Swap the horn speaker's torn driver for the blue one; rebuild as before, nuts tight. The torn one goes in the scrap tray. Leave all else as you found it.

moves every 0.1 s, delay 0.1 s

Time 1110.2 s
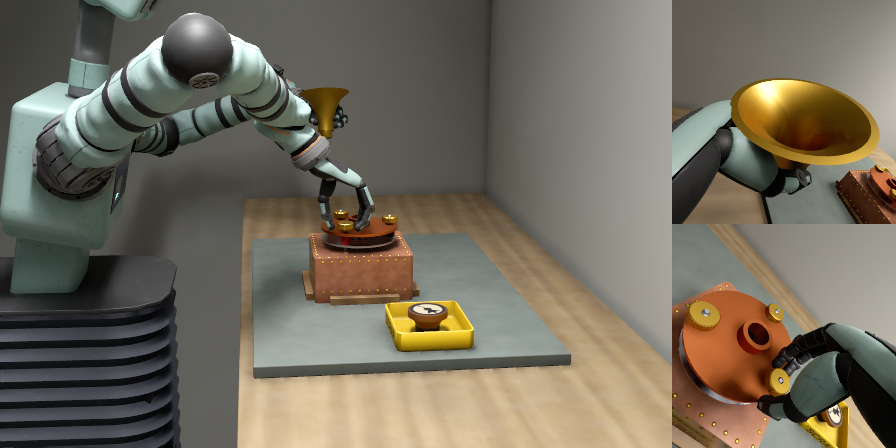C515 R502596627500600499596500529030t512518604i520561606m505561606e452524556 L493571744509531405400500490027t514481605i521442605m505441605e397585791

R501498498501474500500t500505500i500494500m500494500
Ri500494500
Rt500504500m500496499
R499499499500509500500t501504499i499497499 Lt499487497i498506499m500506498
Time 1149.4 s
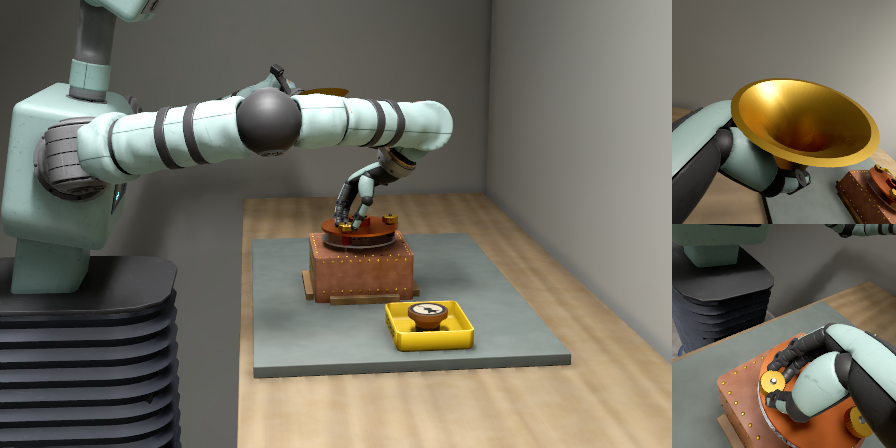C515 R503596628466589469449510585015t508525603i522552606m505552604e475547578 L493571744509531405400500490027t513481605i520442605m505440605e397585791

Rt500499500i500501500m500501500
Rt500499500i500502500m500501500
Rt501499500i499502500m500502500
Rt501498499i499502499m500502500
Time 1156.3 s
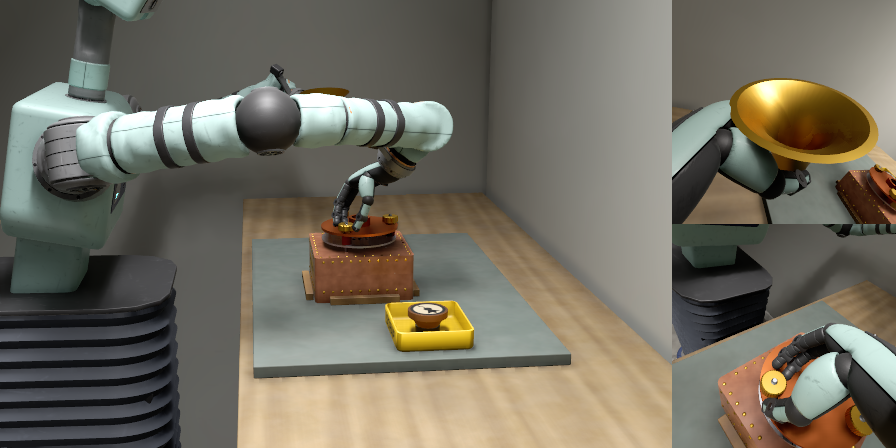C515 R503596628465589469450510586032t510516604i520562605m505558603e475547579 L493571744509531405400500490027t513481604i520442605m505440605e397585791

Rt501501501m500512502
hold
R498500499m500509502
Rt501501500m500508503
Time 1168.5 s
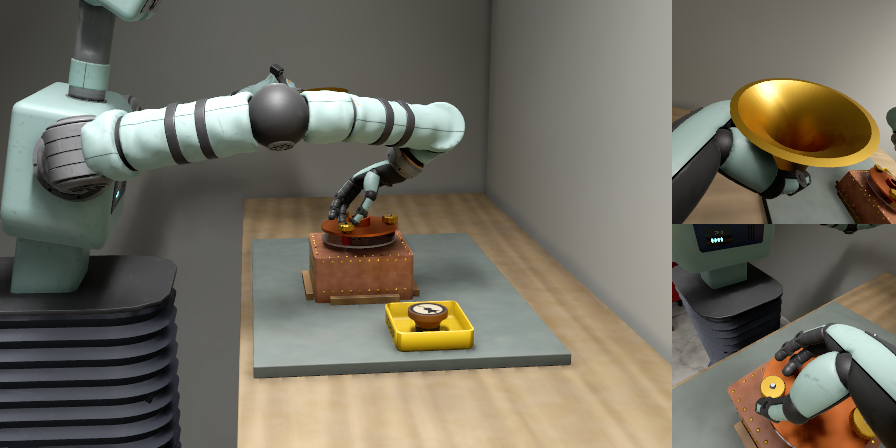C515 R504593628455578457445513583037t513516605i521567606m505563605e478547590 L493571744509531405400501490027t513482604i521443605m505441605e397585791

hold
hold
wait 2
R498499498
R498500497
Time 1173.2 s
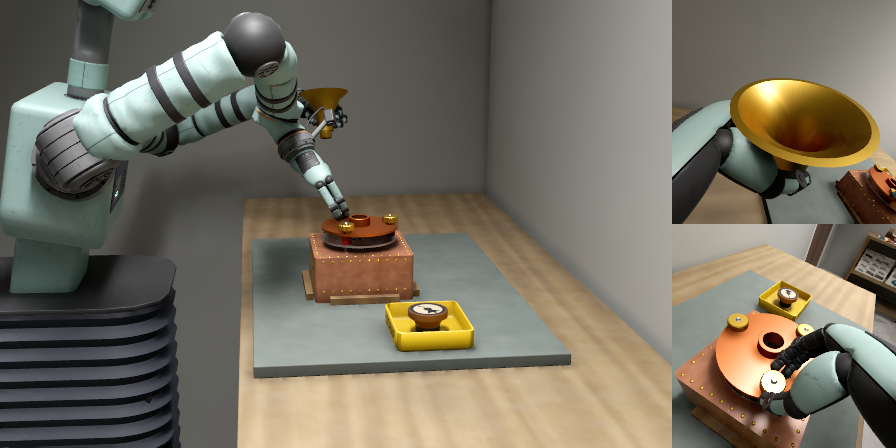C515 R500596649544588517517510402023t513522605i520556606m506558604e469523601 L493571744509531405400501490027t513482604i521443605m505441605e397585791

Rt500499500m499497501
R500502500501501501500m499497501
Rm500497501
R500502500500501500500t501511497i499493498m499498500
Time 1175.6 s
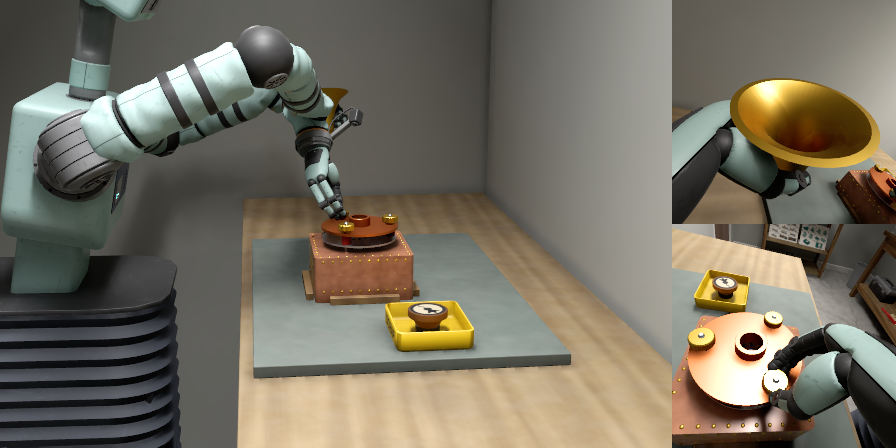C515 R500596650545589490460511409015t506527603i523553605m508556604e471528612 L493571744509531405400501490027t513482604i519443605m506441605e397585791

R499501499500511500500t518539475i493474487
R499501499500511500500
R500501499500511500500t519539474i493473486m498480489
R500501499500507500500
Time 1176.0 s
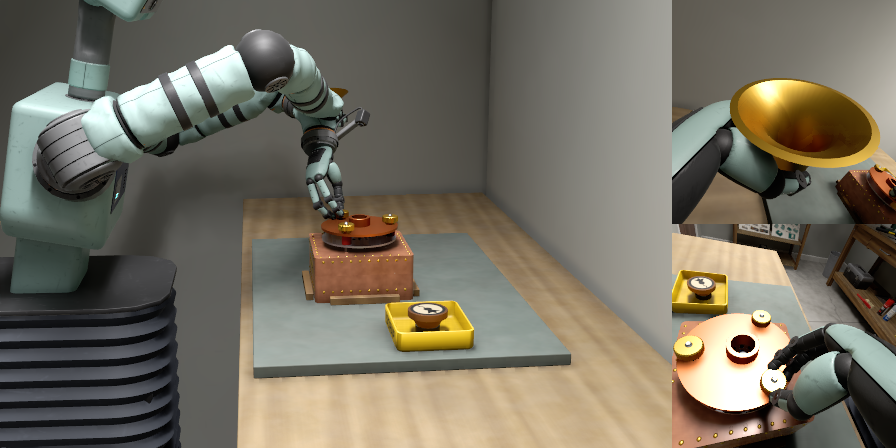C515 R500596650543589484446510416014t506528602i523554606m506554603e472530614 L493571744509531405400500490027t513482604i519443605m506441605e397585791

hold
hold
hold
Rt515531483i496477490m496484492
R501499497499501499500t506511497i498492498m498495498
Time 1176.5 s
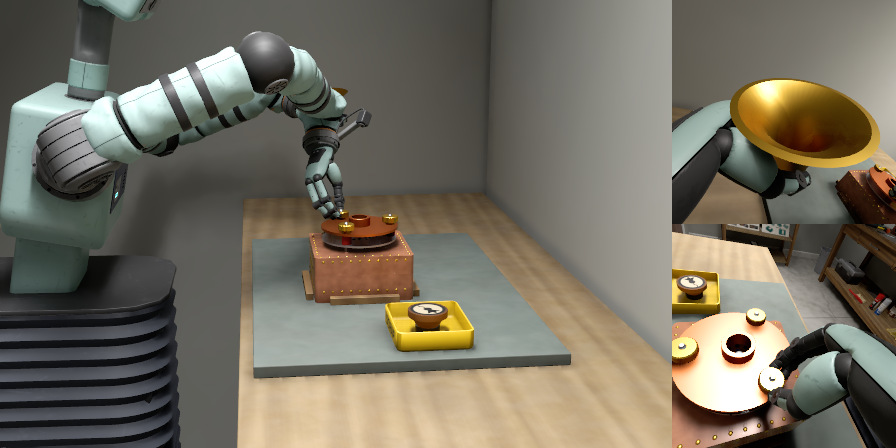C515 R499596650542589483445511418014t508528602i520555606m508554604e472530614 L493571744509531405400501490027t513482604i519443605m506441605e397585791

Rt500499500i501500500m501500500
R501500498i502501500m502501500
Rt501499500i501502500m501502500
Rt501499500i500502500m501503500
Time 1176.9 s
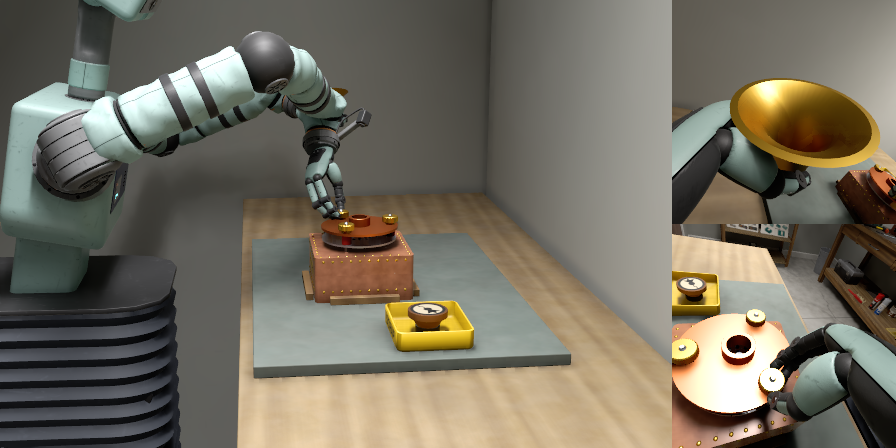C515 R499596650543589482444511418018t507525603i521557606m508555603e472530615 L493571744509531405400501490027t513482604i519443605m506441605e397585791

Rt502493500i500505499m501507500
Rt505490501i500506499m500511502
Rt506490501i500504499m500512502 Li500506499m499505499
Rt504496501i500501500m499512503
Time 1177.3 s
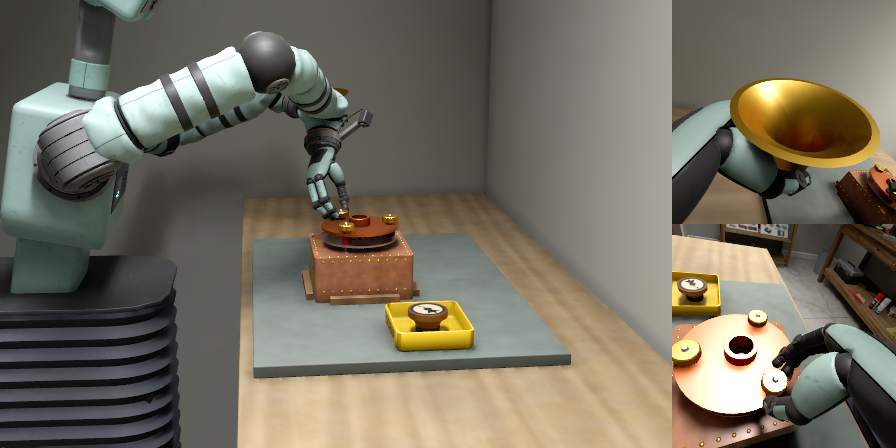C515 R500596650543589482444511418033t511517604i521563605m508561603e472530615 L493571744509531405400500490027t513482604i520443605m506441605e397585791

Rm498511503
Rm497510503
Rm497510503
Rm496509503
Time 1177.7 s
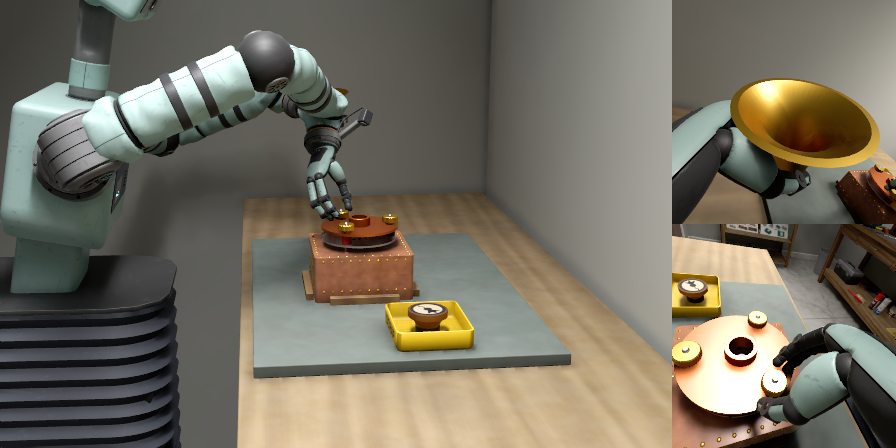C515 R500596650543589482444510418035t512516604i521562605m506565604e472530615 L493571744509531405400500490027t513482604i520442605m505440605e397585791

R499501498m496509503
hold
R499502499501498500500
R499501498501485500500
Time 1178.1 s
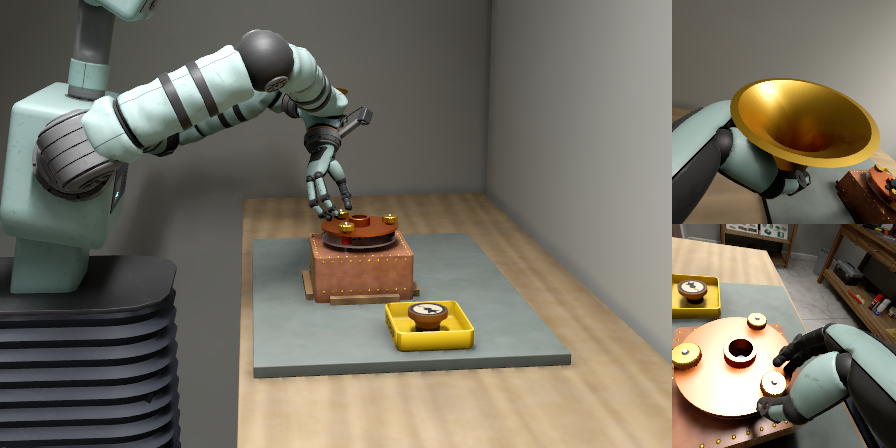C515 R500595650543589482445510417036t512516604i521562605m505566605e471529615 L493571744509531405400501490027t513482604i520442605m505440605e397585791

R499501496501472500500
R499501495501467499500
R500501495501466499500
R501502495500466500500
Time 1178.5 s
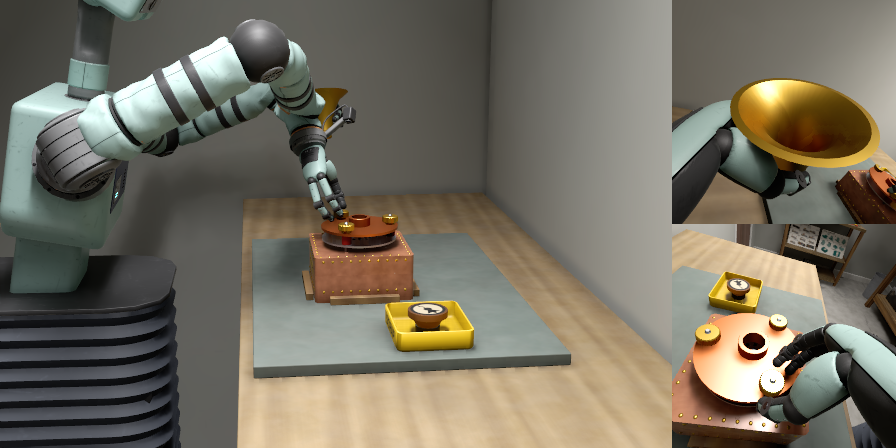C515 R499595650546589504488511401036t512516604i521562605m503567605e470525607 L492571744509531405400501490027t513482604i520442605m505440605e397585791

R501502496500468500500e499497477
R501503497501480500500m500507502e501502483
R501504498501493500500t500502500i499497500m502501501
R501505499t500504501i499495500m502497501
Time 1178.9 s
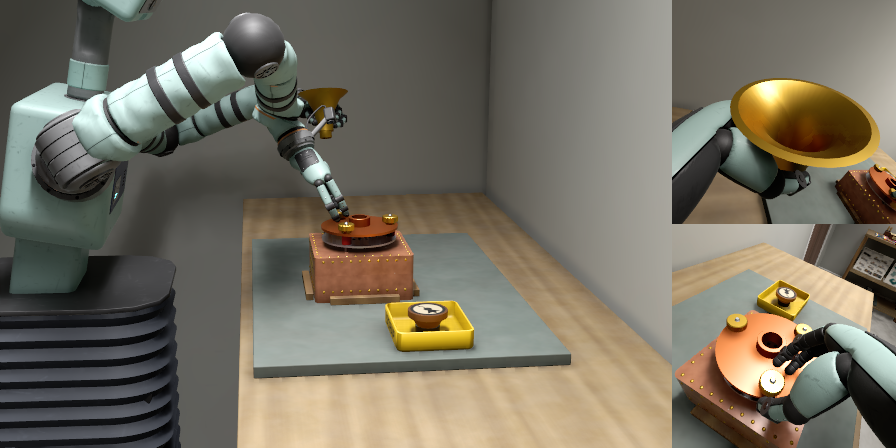C515 R499595649543589517517510402035t512516604i520562605m504566605e470523600 L492571744509531405400501490027t513482604i520442605m505440605e397585791

Ri500495500m501496501
Rt500504500i500495500m500496501
R501503500501501500500t500505500i500495500m500496501
Rt500505500i500494500m500496501
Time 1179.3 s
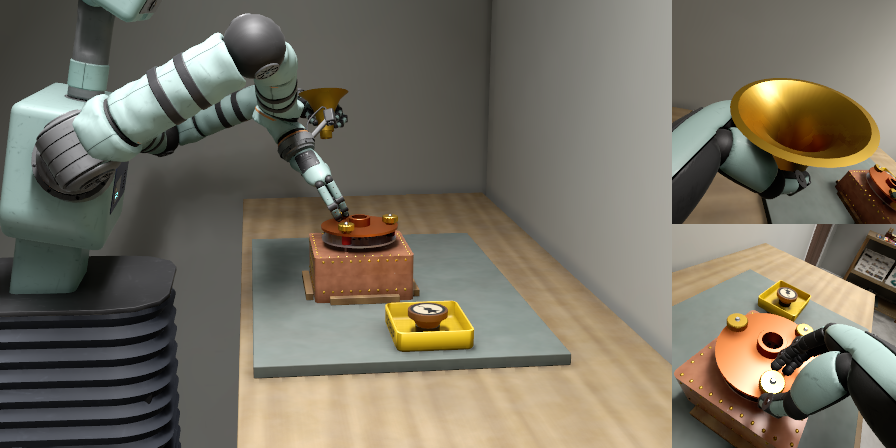C515 R500596649543589516517510402026t513521605i520556606m506562604e470523601 L493571744509531405400501490027t513482604i520442605m505440605e397585791

Rt500499500i500499500m500496501 Lt502487497m500506498
R500502500501501500500t500499500m499496501
hold
Rm499496501
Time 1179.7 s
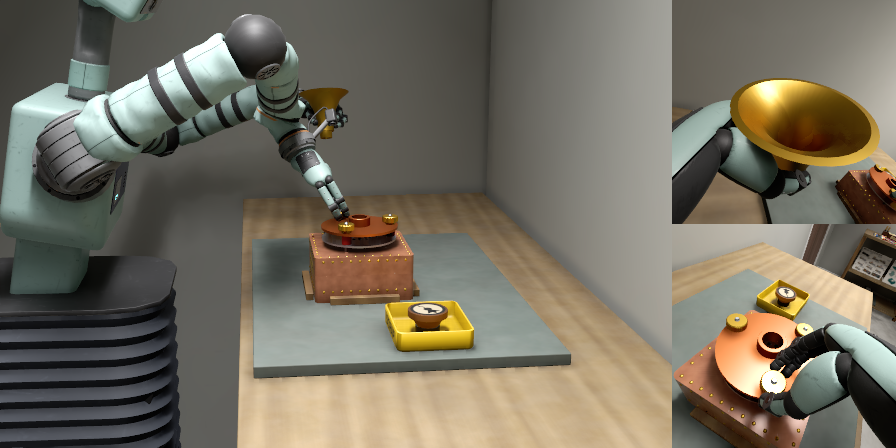C515 R500596649543589516515510402024t512520605i520556606m506558604e470523601 L493571744509531405400500490027t513481604i520442605m505441605e397585791

R499502500501501500500
Rm500497501
Rt500503499i500497499m500501500
R500502500500501500500t502520494i498489497m499493498
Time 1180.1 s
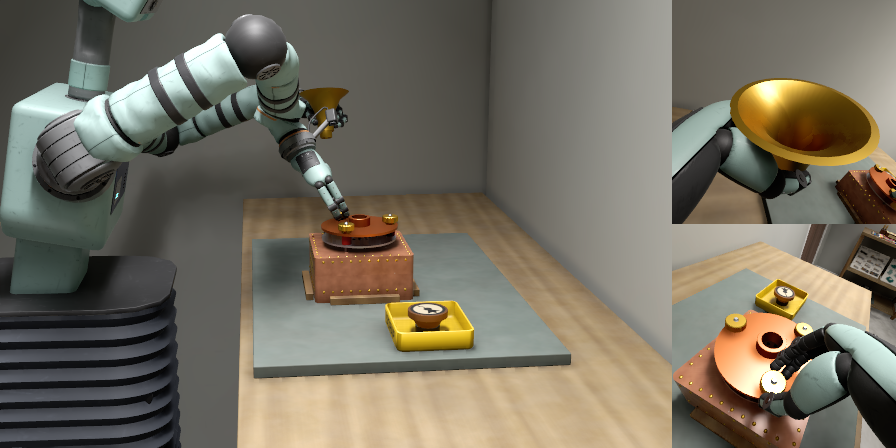C515 R500596649543589516514510402023t512521605i520556606m506556604e470524601 L493571744509531405400501490027t513481604i520442605m505441605e397585791

R500502500500502500500t504536484i497481493m498485494
R499501500501505500500t507544474i496476489m498479490
R499501500501508500500i496476489m499481491
R499501500501510500500i495475489m499480491
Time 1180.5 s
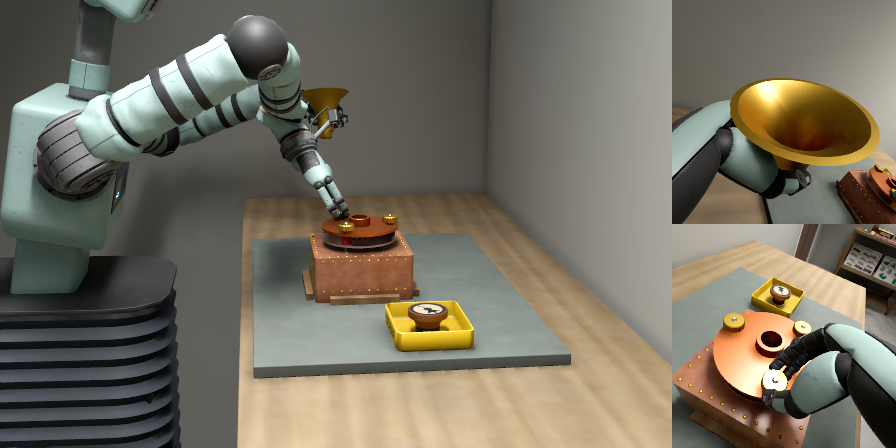C515 R500596649544589512507510401017t512525604i523553605m507554603e470524603 L493571744509531405400500490027t513481604i520442605m505441605e397585791

R500500500501511500500i493476489m497481491
R499500500500511500500m498480490
R499500499500511499500i493476488m503486493
R500500499500511499500i492474487m503486494
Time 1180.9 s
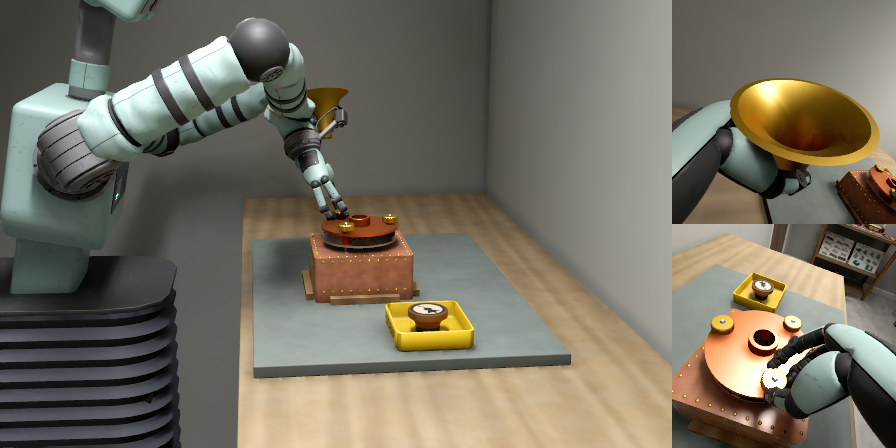C515 R499596650546589505491510401014t511526603i524554606m504551602e470525607 L493571744509531405400500490027t513481604i520442605m505441605e397585791

R501500499500511500500
R502500499500511500500
R502499499500510499500
R502499499500510499500
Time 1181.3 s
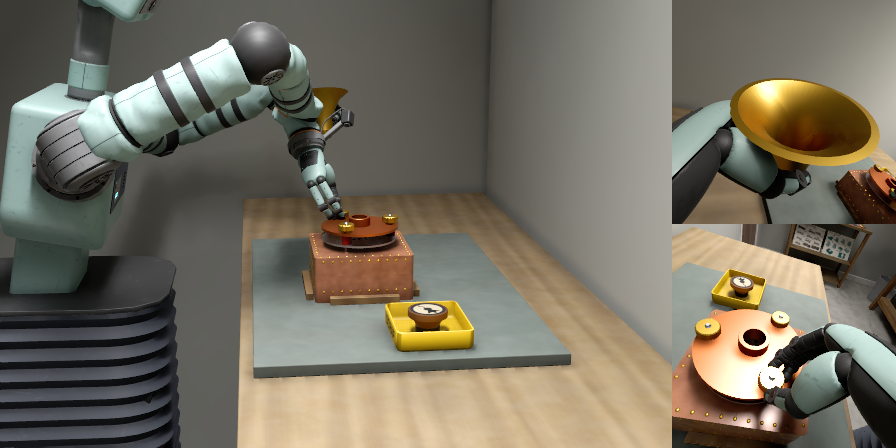C515 R499597650546589498475511404014t510527603i523555606m507552603e471527610 L493571744509531405400501490027t513481604i520442605m505441605e397585791

R502499499500511499500
R502499499499511499500
R501499499499511499500t512539476i493472486
R501499499499511499500
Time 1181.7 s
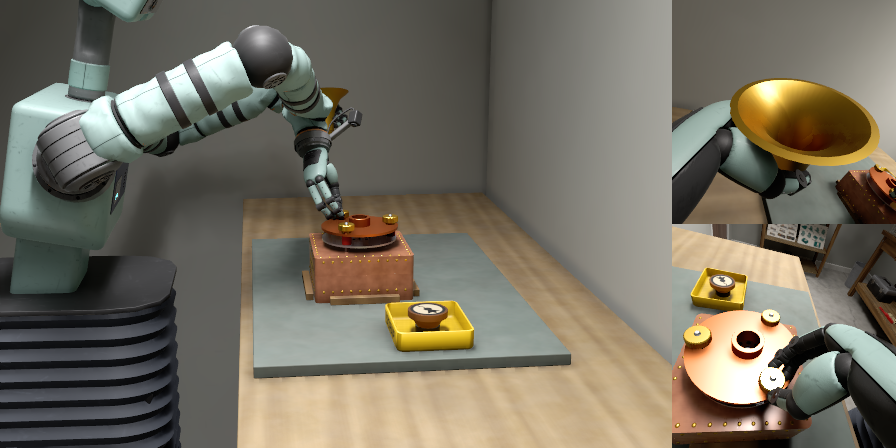C515 R499596650545589491460511409014t508528603i523554606m507553603e471528612 L493571744509531405400501490027t513481604i520442605m505441605e397585791

R501499499499511499500
R501499499499511499500
R501500499499511500500t515538476
hold
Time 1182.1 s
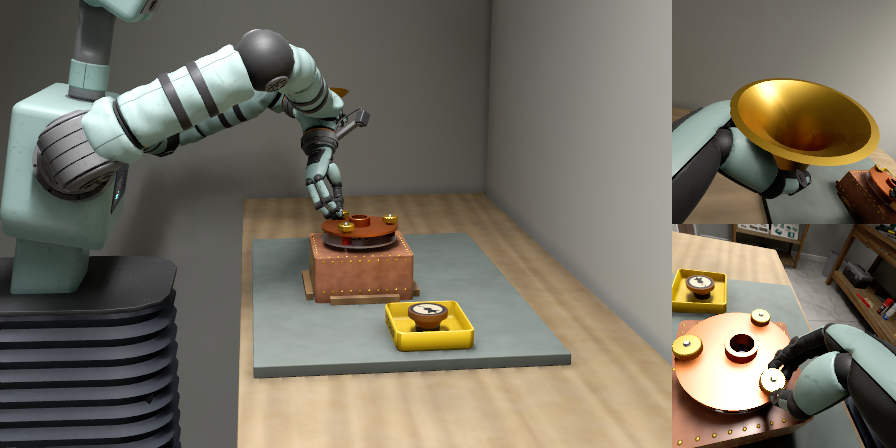C515 R500596650542589484446511417013t506528602i522554606m508554604e472530614 L493571744509531405400501490027t513481604i520442605m505441605e397585791

R500499499499503499500t518538476i493472485m496482491
hold
hold
Rt515530485i494478490m501487494
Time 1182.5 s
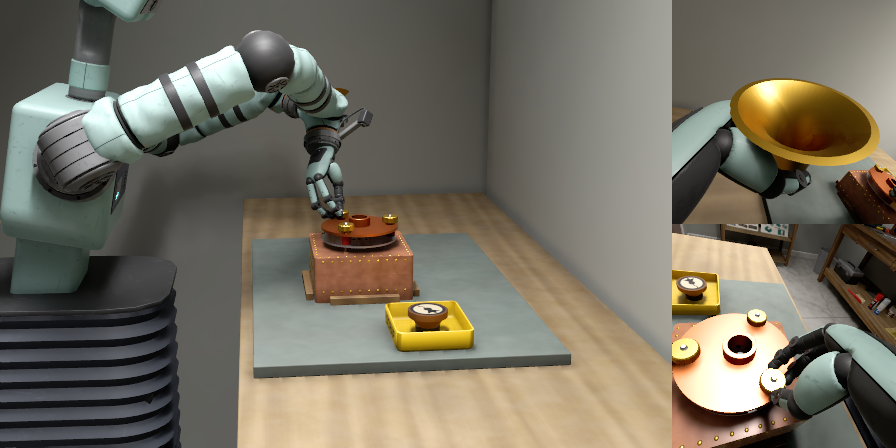C515 R500596650542589483444511418010t506529602i523555606m502549602e472530615 L493572744509531405400500490027t513481604i520442605m505441605e397585791

Rt505510497i497491497m503499500
Rt499499500i499500500m501505502
Rt499498500i499500500m501505502
Rt499498500i499501500m501505502
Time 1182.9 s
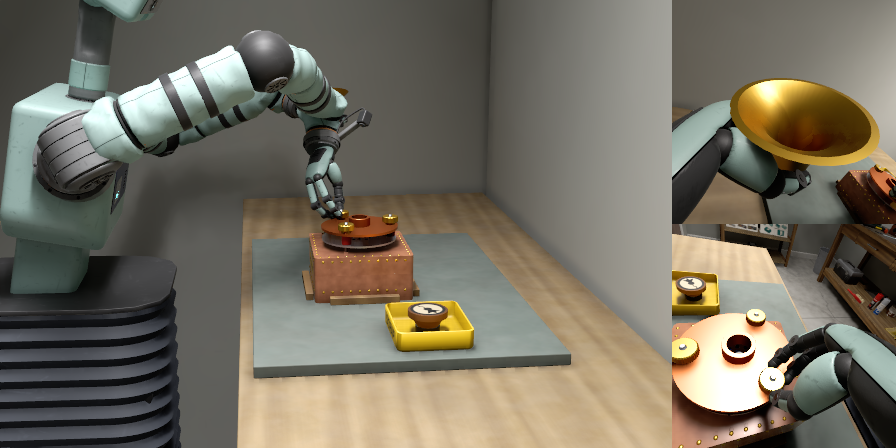C515 R500596650542589482444510418015t505527602i523557606m504552602e472530615 L493571744509531405400501490027t513481604i520442605m505441605e397585791

Rt500498499i499501499m501505501
Rt501493500i499505499m501510501 Lt500488498i499507498
Rt505489501i499507499m501515502
Rt506491502i498505500m501516503
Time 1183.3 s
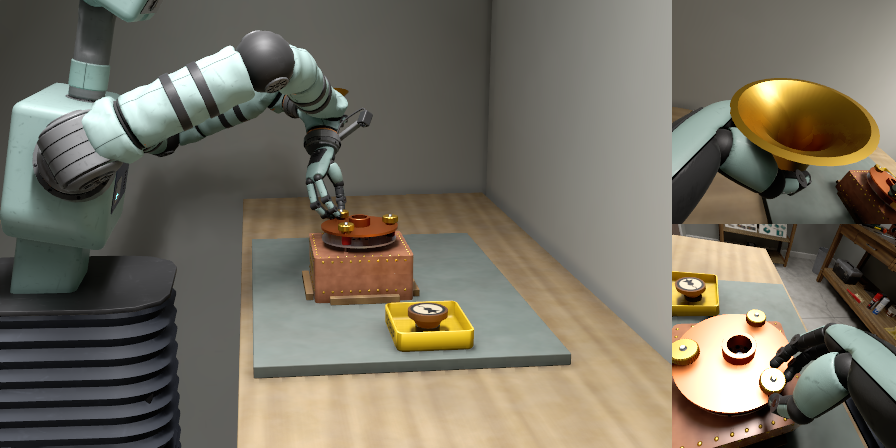C515 R500596650542589482443510418026t507521602i522561605m505558602e472530615 L493571744509531405400500490027t513482604i520443605m505441605e397585791

Rt505496502i498502500m501516503
R499500498t503499501m501514503
Ri499499500m501513503
Rm500512503
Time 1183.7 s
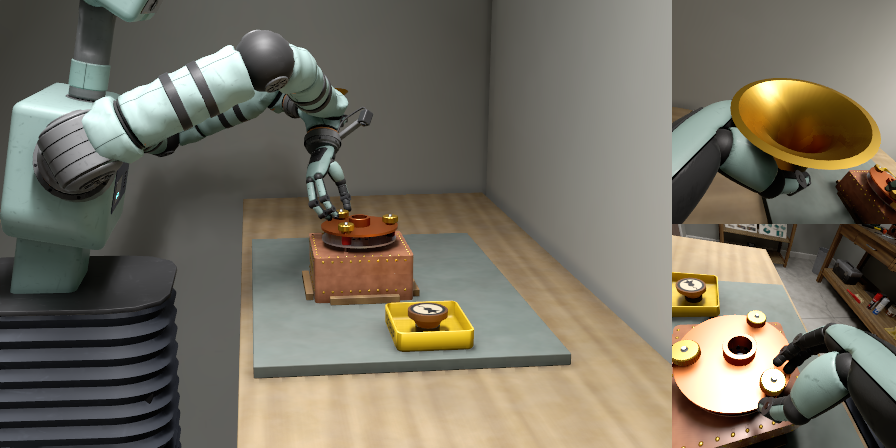C515 R500596650542589482443510418036t512516604i520563605m506566604e471530615 L493571744509531405400501490027t513482604i520443605m505441605e397585791

Rt501500500
Rm499510503
R500501497 Lt502487497i499506498
R499501497500497498500
R497501497497486489500m499509503
R497501496495475482500e498494496
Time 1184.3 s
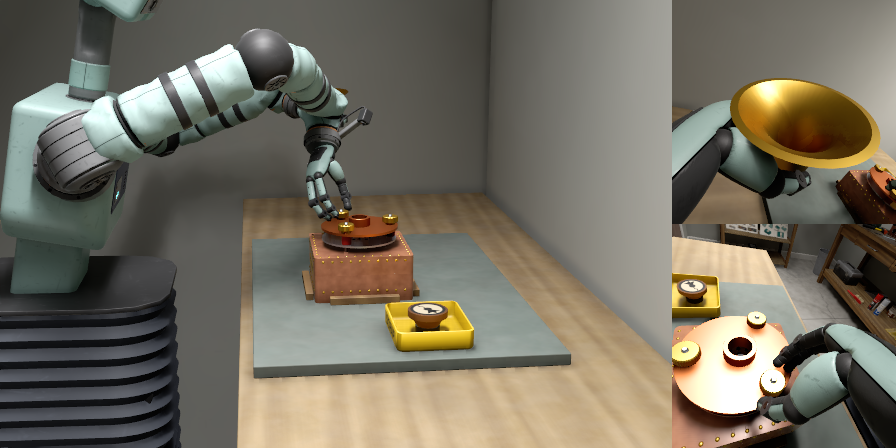C515 R500595650546587483447511416036t512516604i520562605m506568605e471528615 L493572744509531405400500490027t513482604i520442605m505441605e397585791

R498502495497469486500m499508503
R500502495500466494500m499506502
R501502494501465499500m498505502
R502503495501467500500
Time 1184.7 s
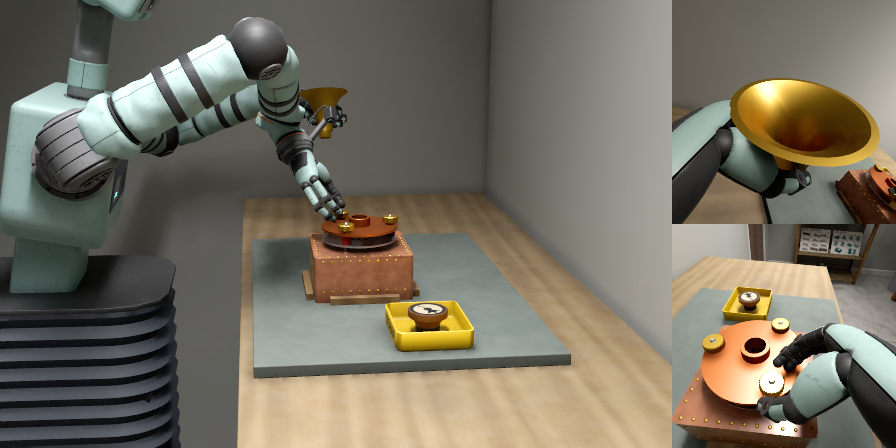C515 R499595650562578507494513401037t512516604i520562605m506570606e469523606 L492571744509531405400501490027t513482604i520442605m505441605e397585791

R501504497501480500500m498504501
R501505499501493500500t500502500i500497500m499499500
Rt500504501i500495500m499494500
Ri500495500m499495500
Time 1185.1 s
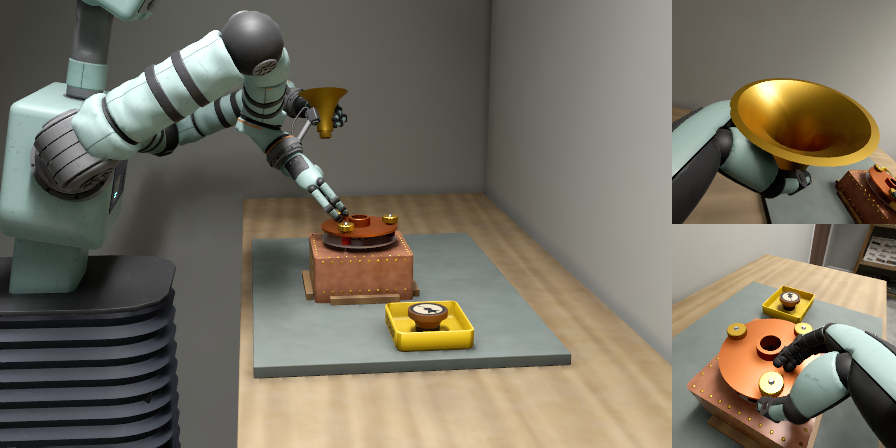C515 R499595649559578521518513402035t513517604i520561605m506568605e469522601 L492571744509531405400501490027t513482604i520442605m505441605e397585791

R501504500501500501500t500504500i500495500
R501503500501501501500t500505500i500495500m499495501
Rt500505500i500497500
R500503501t500499500i500501500
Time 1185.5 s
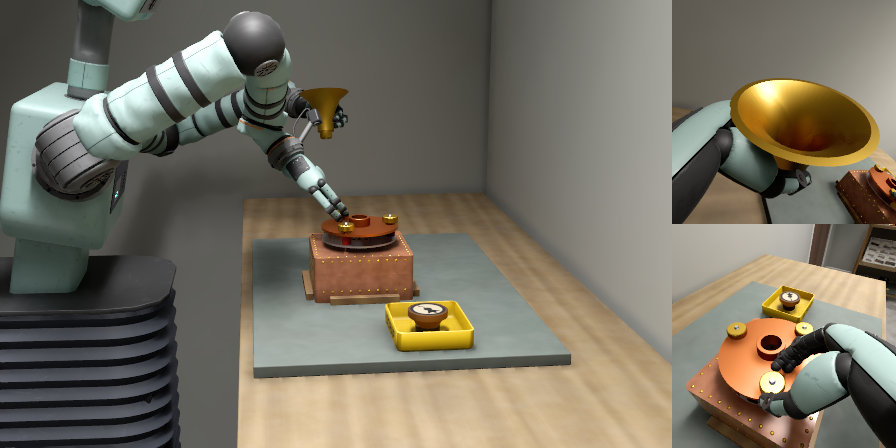C515 R499595649559578520516513402026t513521605i520556606m507564605e469522602 L493571744509531405400501490027t513482604i520442605m505441605e397585791

R500503501501501500500t500499500m498495501
hold
hold
Rm498495501
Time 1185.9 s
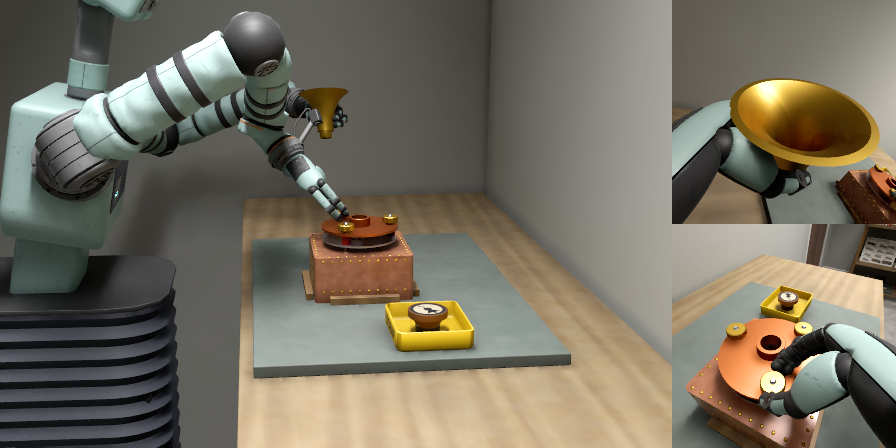C515 R499596649559578520515513402026t512521605i520557606m507561605e469523602 L493571744509531405400501490027t513482604i520442605m505441605e397585791

R500503500501501500500
Rm499495501 Lt500487498
Rm499495500
R500503500502502500500m499495500
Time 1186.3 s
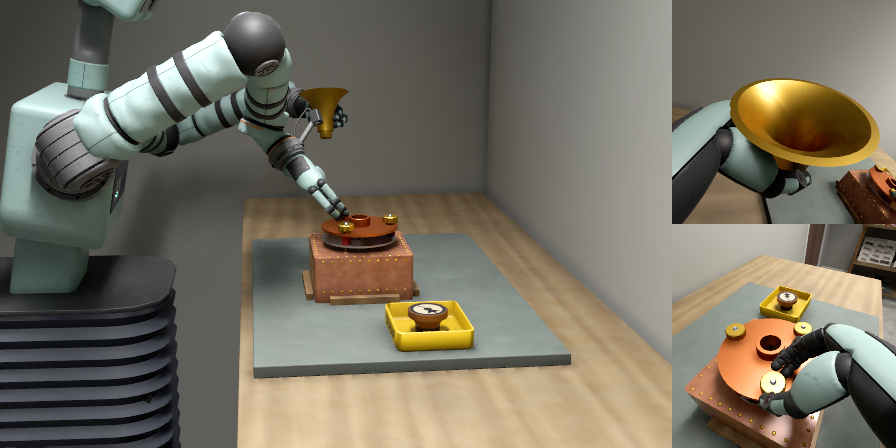C515 R499596649560578519514513402025t512521605i520557606m507558605e469523603 L493571744509531405400501490027t513482605i520442605m505441605e397585791

R499502501502506500500t500502499i500499500m499500500
R499502501501509501500t502520494i499490497m498492497
R499502501500510501500t504536484i498482494m498484493
R499502501500511500500t507543474i497477490m497478490
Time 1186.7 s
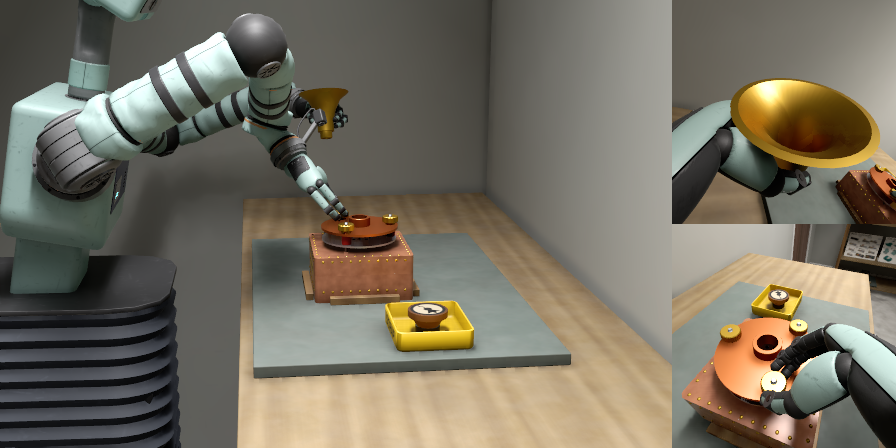C515 R500596649561578512503513401019t513524604i521555605m506556604e470523606 L493571744509531405400500490027t513482605i520442605m505441605e397585791

R499501501501511500500i496477490
R499501500501511500500i494481492m496477489
R501501499501511500500i492484493m493475487
R500502499500511500500t504537477i492482492m494475488
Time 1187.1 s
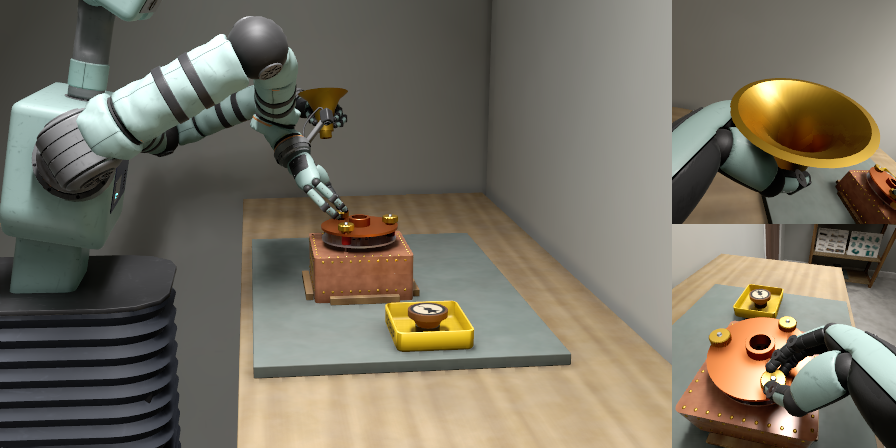C515 R500595650563578502486514402010t513531602i523550604m508558605e470525610 L493571744509531405400500490027t513482605i520442605m505441605e397585791

R498503499500512500500
R499503499500512500500
R499503498500512501500
R499504497500512501500t507535476i498497498m497473486
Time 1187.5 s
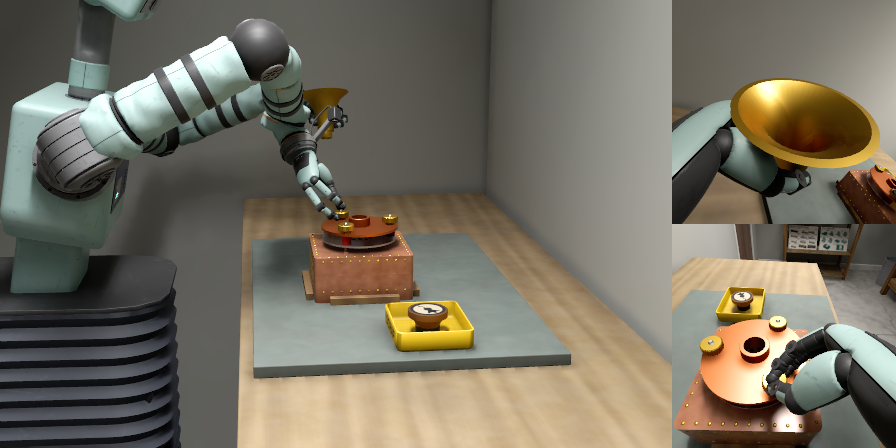C515 R500595650562578492470514406003t512533602i519537599m507559607e470526614 L493572744509531405400500490027t513482605i520442605m505441605e397585791

R499504497500512500500
R500504497500512500500
R500504497500512501500i498495497
R500504497500511501500
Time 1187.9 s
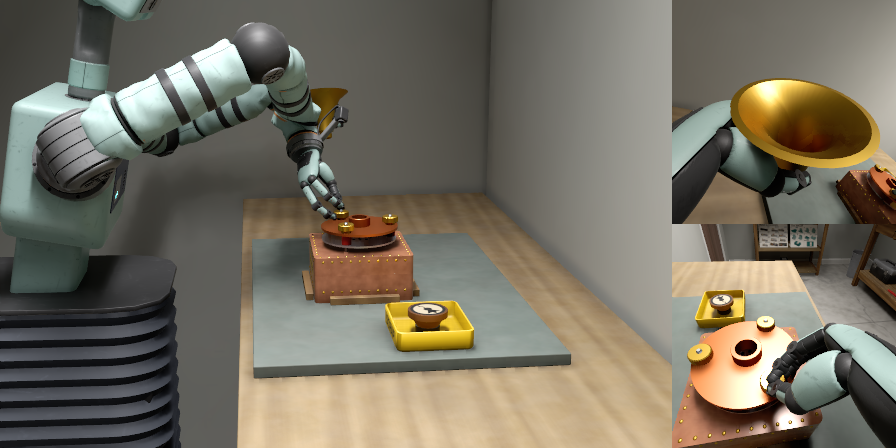C515 R499595651560578481454514412003t512533602i519538600m506558606e470527617 L493571744509531405400501490027t513482605i520442605m505441605e397585791

R500504496500508500500t507535476
hold
hold
R500502495t506530481i498498499m498477488
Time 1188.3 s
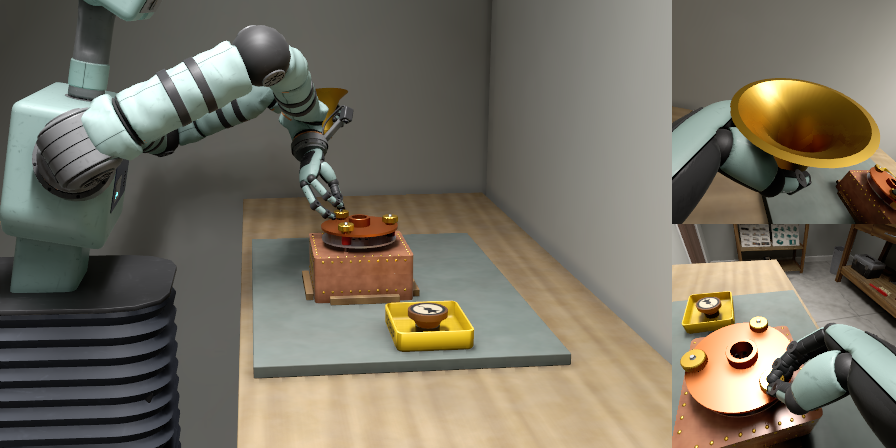C515 R499595651559578478449514415003t512533602i519538600m506558606e470528618 L493571744509531405400501490027t513482605i520442605m505441605e397585791

R500501496t504525487i499501501m498480491
R499500496t504518492i500504502m500484494
R498499497t504511496i501507503m503488496
R499497497t503506498i501509504m501491497
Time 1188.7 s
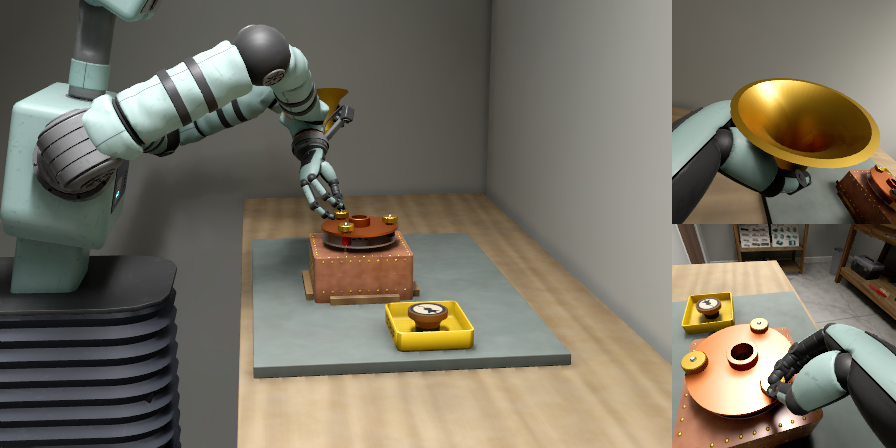C515 R499595650558578477449514415004t511532603i518539600m505557606e470528618 L493572744509531405400500490027t513482605i520442605m505441605e397585791

R500496497t502505499i501510504m500492497
Rt502501500i502512504m500495498
Rt502492501i502516504m501501499
R500498498t502487501i501516502m501506499
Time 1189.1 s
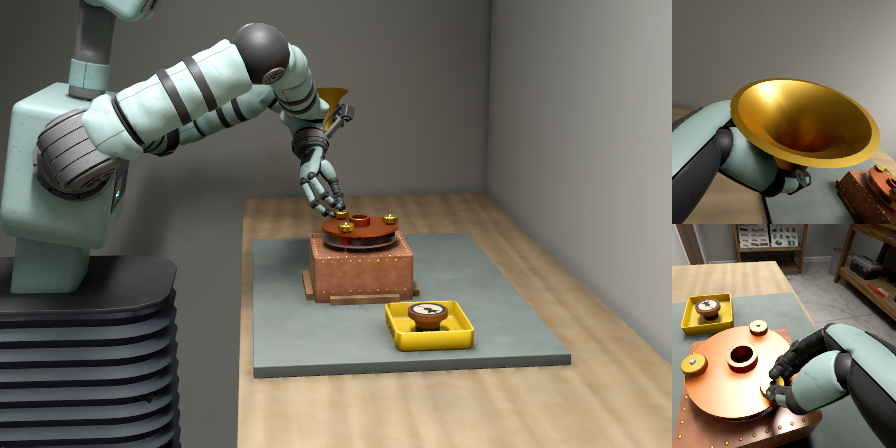C515 R499594650558578477448514415012t511529603i519551604m505556605e470527618 L493571744509531405400501490027t513482605i520442605m505441605e397585791

Rt501487501m500507500
hold
Rm500502500
hold
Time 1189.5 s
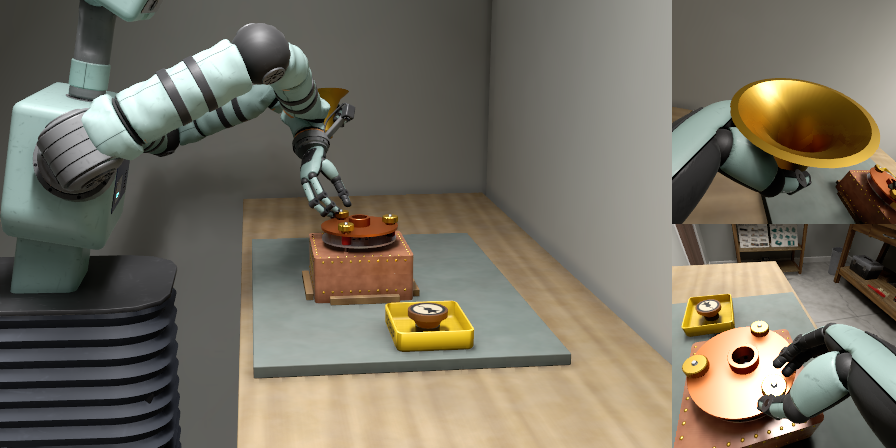C515 R500594650558578477448514416033t512517604i520562605m505562605e470527618 L493571744509531405400500490027t513482605i520442605m505441605e397585791

hold
Lt501487497i500505499m500505499
hold
hold
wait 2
